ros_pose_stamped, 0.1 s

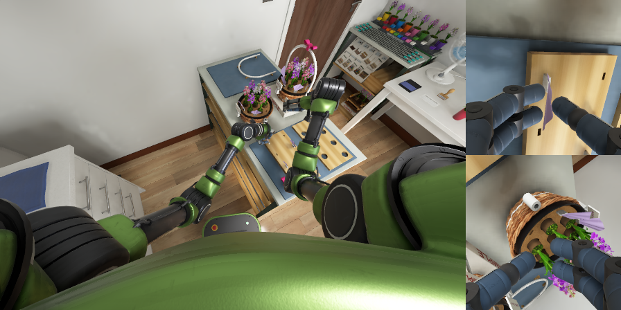R 605 -346 223, 47 49 -73, -7 85 52, 14, tips 0 -16 145, 12 15 147, -12 15 146. L 522 -244 95, 15 -39 -91, 32 -85 41, 7, tips 0 16 145, 12 -7 147, -12 -7 147. Base. Camera 96 -10 804, 45 -6 -89, -13 -99 0
right_pose: {position: {x: 0.6046, y: -0.3457, z: 0.2233}, orientation: {x: 0.034, y: 0.930, z: 0.272, w: 0.243}}
right_gripper: {position: 0.0137}
right_thumb: {thumb_x: 0.0000, thumb_y: -0.0159, thumb_z: 0.1454}
right_index: {index_x: 0.0115, index_y: 0.0148, index_z: 0.1467}
right_middle: {middle_x: -0.0115, middle_y: 0.0149, middle_z: 0.1463}
left_pose: {position: {x: 0.5218, y: -0.2438, z: 0.0948}, orientation: {x: 0.961, y: 0.175, z: 0.039, w: 0.209}}
left_gripper: {position: 0.0067}
left_thumb: {thumb_x: 0.0000, thumb_y: 0.0165, thumb_z: 0.1454}
left_index: {index_x: 0.0115, index_y: -0.0073, index_z: 0.1467}
left_middle: {middle_x: -0.0115, middle_y: -0.0073, middle_z: 0.1465}
base: {forward: 0.0000, left: 0.0000, turn_left: 0.000}

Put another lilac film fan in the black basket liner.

right_gripper: {position: 0.0139}
right_thumb: {thumb_x: 0.0000, thumb_y: -0.0160, thumb_z: 0.1454}
right_index: {index_x: 0.0115, index_y: 0.0151, index_z: 0.1468}
right_middle: {middle_x: -0.0115, middle_y: 0.0150, middle_z: 0.1463}
left_pose: {position: {x: 0.5218, y: -0.2442, z: 0.0948}, orientation: {x: 0.961, y: 0.175, z: 0.039, w: 0.209}}
left_gripper: {position: 0.0000}
left_thumb: {thumb_x: 0.0000, thumb_y: 0.0072, thumb_z: 0.1424}
left_index: {index_x: 0.0115, index_y: -0.0015, index_z: 0.1445}
left_middle: {middle_x: -0.0115, middle_y: -0.0025, middle_z: 0.1443}
base: {forward: 0.0002, left: 0.0002, turn_left: 0.000}
